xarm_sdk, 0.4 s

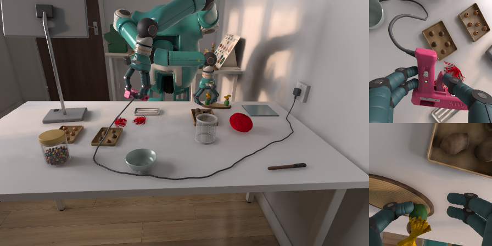R 280 244 23, 1 -1 -100, 44 -90 1, 49, tips 0 -34 130, 12 32 131, -12 32 131. L 601 -47 176, 13 -23 -96, -49 -86 14, 37, tips 0 27 146, 12 -27 147, -12 -27 147. Base. Camera 1417 193 452, -90 -5 -43, -7 100 3
right.set_servo_cartesian([280.3, 244.1, 22.6, 179.3, 0.0, 26.3])
right.set_gripper_position(328)
right.move_thumb(0.0, -33.7, 129.9)
right.move_index(11.5, 32.1, 130.9)
right.move_middle(-11.5, 32.0, 130.8)
left.set_servo_cartesian([601.0, -47.0, 176.3, 171.7, -12.9, -28.1])
left.set_gripper_position(246)
left.move_thumb(0.0, 26.9, 146.2)
left.move_index(11.5, -26.7, 146.9)
left.move_middle(-11.5, -26.6, 147.1)
base.move(0.0, 0.0, 0.0)

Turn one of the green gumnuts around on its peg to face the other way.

right.set_servo_cartesian([280.0, 243.9, 22.6, 179.3, 0.0, 26.3])
right.set_gripper_position(332)
right.move_thumb(0.0, -33.8, 130.1)
right.move_index(11.5, 32.7, 131.1)
right.move_middle(-11.5, 32.2, 130.8)
left.set_servo_cartesian([600.9, -46.9, 176.7, 171.6, -12.9, -28.1])
left.set_gripper_position(143)
left.move_thumb(0.0, 16.9, 143.2)
left.move_index(11.5, -20.6, 145.7)
left.move_middle(-11.5, -19.7, 145.6)
base.move(0.1, 0.1, 0.0)
